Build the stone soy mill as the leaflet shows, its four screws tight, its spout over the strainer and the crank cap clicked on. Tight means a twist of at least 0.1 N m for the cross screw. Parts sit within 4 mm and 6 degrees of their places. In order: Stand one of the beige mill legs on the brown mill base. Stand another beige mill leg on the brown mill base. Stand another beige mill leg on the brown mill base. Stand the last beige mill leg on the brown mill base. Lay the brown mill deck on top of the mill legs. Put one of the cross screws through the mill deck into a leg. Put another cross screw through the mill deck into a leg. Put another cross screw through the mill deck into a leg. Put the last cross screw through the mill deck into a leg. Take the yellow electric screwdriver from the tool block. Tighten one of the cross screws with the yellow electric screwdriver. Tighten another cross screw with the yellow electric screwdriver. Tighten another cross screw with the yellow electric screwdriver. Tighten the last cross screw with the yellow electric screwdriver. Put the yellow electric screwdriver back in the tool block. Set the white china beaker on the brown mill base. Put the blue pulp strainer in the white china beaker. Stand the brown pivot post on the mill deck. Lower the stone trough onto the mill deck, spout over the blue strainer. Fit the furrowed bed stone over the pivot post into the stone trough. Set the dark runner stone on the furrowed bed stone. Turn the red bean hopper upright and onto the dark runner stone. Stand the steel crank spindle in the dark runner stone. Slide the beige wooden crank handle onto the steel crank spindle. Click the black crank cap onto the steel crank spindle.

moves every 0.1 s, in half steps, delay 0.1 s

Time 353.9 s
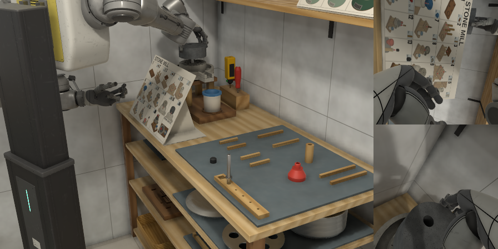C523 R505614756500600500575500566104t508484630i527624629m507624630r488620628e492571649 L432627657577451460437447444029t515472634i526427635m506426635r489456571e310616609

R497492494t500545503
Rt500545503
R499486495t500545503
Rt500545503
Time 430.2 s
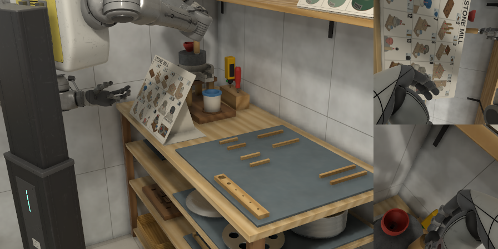C523 R511593745500600500575500566015t516533634i524564636m506564635r489546560e507567643 L433627655577451460437448443073t511494634i526405635m507404636r489456571e306615614

Rt502534486i498477490m500486494
Rt502534486
Rt502534486i495477490
Rt502534486
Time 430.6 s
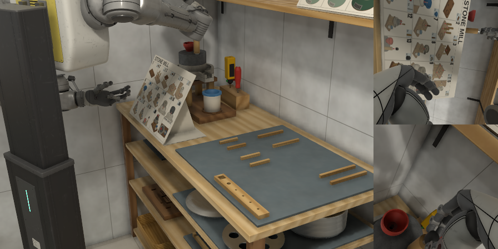C523 R511592745500600500575500566014t516533634i528562635m508565636r489546560e507567643 L433627655577451460437448443073t511494634i526405635m507404636r489456571e306615614

R499498497t502534486i493478489
R498500499t502534486i492478489m498486494
Rt502534486
R498500499501500498500t503534486m498485493
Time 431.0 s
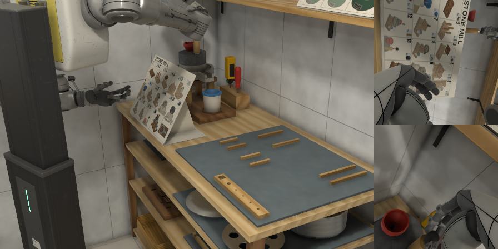C523 R511593745500600500575500566013t516533634i528560635m507565636r489546560e507567643 L433627655577451460437448443073t511494634i526405635m507404636r489456571e306615614

Rt502532487i495481491
Rt501527490i497485493m500488494
Rt501524492i496486494m500489495
Rt501524492
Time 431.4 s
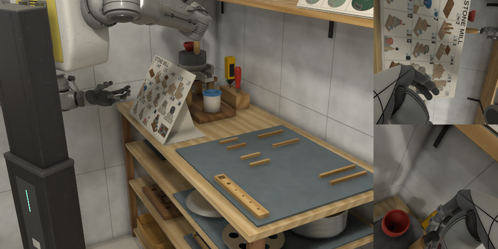C523 R511593745500600500575499566013t516533634i527560634m507565636r489546560e507567643 L432627655577451460437448443073t511494634i526405635m507404636r489456571e306615614

Rt501525491m500490495
R500502496t501526491
R500504496t501527491
R500506496t501527490
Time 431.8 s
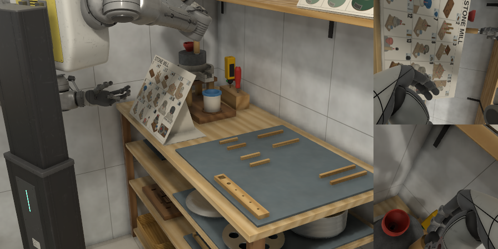C523 R511593745500600500575499566014t516532634i525562635m507564635r489546560e507567643 L432627655577451460437448443073t511494634i526405635m507404636r489456571e306615614

R500506496t501528490
R500506496t502529489
Rt502529489i497483492m499489495
Rt502530488i497482492
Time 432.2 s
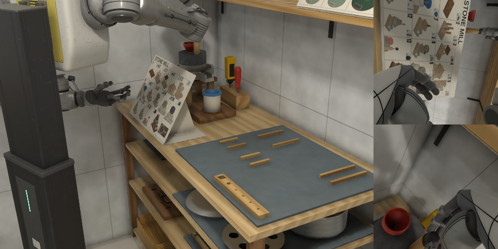C523 R511595745500600500575499566015t516532634i525562635m507564635r489546560e507568643 L433627655577451460437448443073t511494634i526405635m507404636r489456571e306615614

Rt502530488
Rt502531488i495481492m500488494
R501500498t502531488i495481491m499487494
R501504498t502532487i495480491
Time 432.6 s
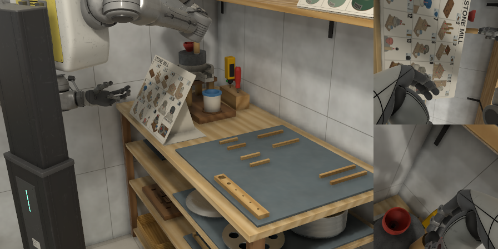C523 R511595745500600500575499566014t516533634i525563635m507564635r489546560e507568643 L432627655577451460437448443073t511494634i526405635m507404636r489456571e306615614

R499506497t502533487
R499506497t502533486m500486493
Rt502535486m500485493
R502506497t502535486
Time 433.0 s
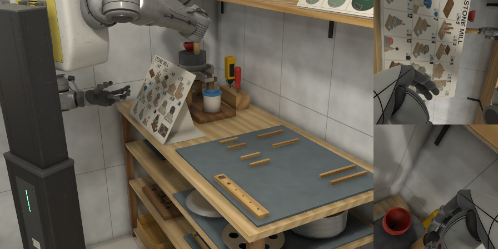C523 R511596745500600501575499566014t516533634i525563635m506564635r489546560e506569643 L432627655577451460437448443073t511494634i526405635m507404636r489456571e306615614

R501500498t502535485m500486493
R500498496t502535485
R500500496t502535485
Rt502535485
Rt501535485
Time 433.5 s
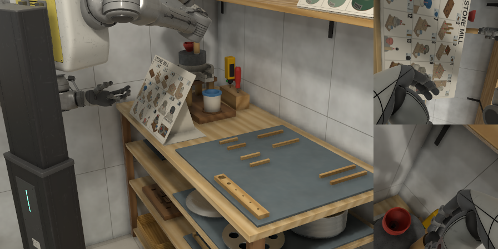C523 R511595745500600501575499566014t516533634i525563635m507564635r489546560e507569643 L432627655577451460437448443073t511494634i526405635m507404636r489456571e306615614

Rt501535485
R500502496t501535485
R500506496t501535485
R500508496t501534485
R500512496t501534485
R502514497t501534485
Rt501534486
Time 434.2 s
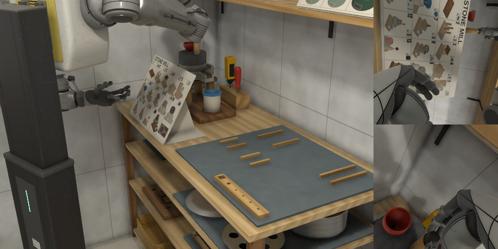C523 R511596745500600501575499566014t516533634i525563635m507564635r489546560e506569642 L432627655577451460437448443073t511494634i526405635m507404636r489456571e306615614

Rt501534486
Rt500534486
Rt500534486
Rt500521493i498488495m500492496
R500506496t500504499i500498499m500499499
R500502496t500499500i500501500m500501500
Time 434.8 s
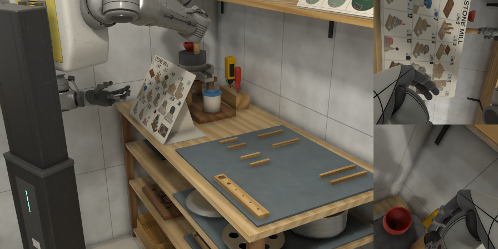C523 R511597745500600501575499566015t516532634i525562635m507564634r489546560e506569642 L432627655577451460437448443073t511494634i526405635m507404636r489456571e306615614

R500500496
Ri499501500m500501500
Rt500500499i500501500m500501500
R500496496t500497499i500504500m500504500
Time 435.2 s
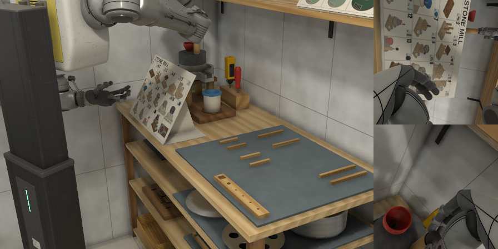C523 R511597745500600500575499566018t515530634i524564635m507566634r489546560e506569642 L433627655577451460437448443073t511494634i526405635m507404636r489456571e306615614

Rt499493500i500511500m500510501r500498504
R499490497t498491501i500516500m500514501r500497507
R499474497t499495500i501510500m500509500r500497507
R500466496500502500500t500501500i501502500m500501500r500499506
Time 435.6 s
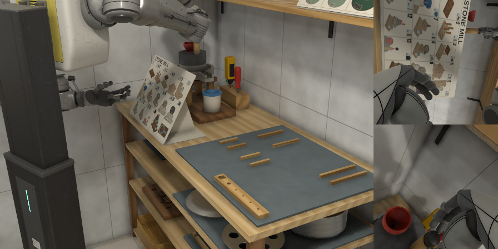C523 R511595745500600500575499566040t514522634i525579635m507578635r489543566e507568643 L433627655577451460437448443073t511494634i526405635m507404636r489456571e306615614

R501482487500506500500t500499500i501501500m500501500r500500505
R506506473500510500500t499495500i500504500m500505500
R515524458502514501500t499491500i500509500m500509500e526520471
R525524441502514501500t498490500i500510500m500511500e547516455
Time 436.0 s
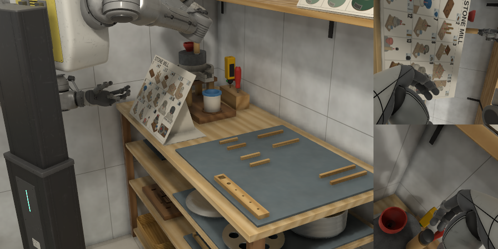C523 R512594742500600501578499562044t514521634i526581635m507581635r489543571e507569642 L432627655577450460437448443073t511494634i526405635m507404636r489456571e306615614

R532504426t498489500i500511500m500511500e554516446
R532480417499500502500t498489500i500511500m500511500e555514442
R525460417497492501500t498491500i500510500m500509500e554504443
R515452426497486501500t499494500i500506500
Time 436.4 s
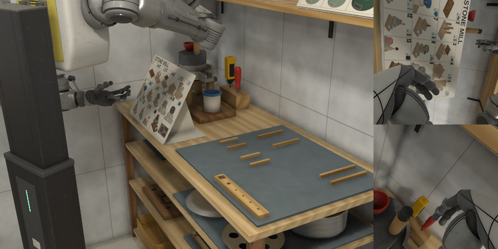C523 R518594727500600502581499559071t512508634i526594635m507595635r489543571e518573631 L433627655577451460437448443073t511494634i526405635m507404636r489456571e306615614

R506458441497486501500
R503470460497490501500
R500486479
R500496493498498499500
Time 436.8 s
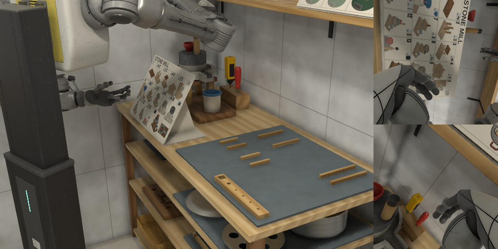C523 R520586716500600501576499566079t511503634i526599635m507598635r489543571e526573622 L433627655577451460437448443073t511494634i526405635m507404636r489456571e306615614

hold
hold
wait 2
R497496498
hold
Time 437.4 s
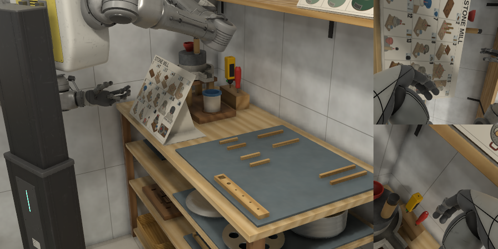C523 R520586716501600501575499566079t511503634i526599635m507598635r489543571e526572622 L433627655577451460437448443073t511494634i526405635m507404636r489456571e306615614

hold
hold
hold
hold
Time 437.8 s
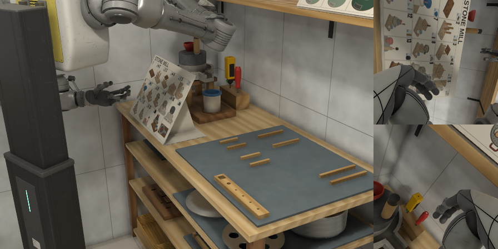C523 R519586716501600501575499566079t511503634i526599635m507598635r489543571e526572622 L433627655577451460437448443073t511494634i526405635m507404636r489456571e306615614

hold
hold
hold
hold
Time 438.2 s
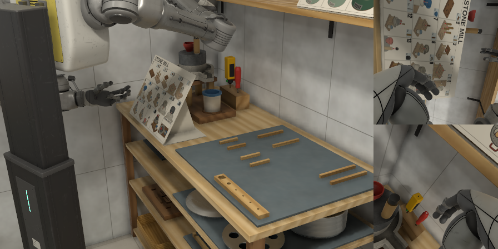C523 R519586716501600501575499566079t511503634i526599635m507598635r489543571e526572622 L433627655577451460437448443073t511494634i526405635m507404636r489456571e306615614

done
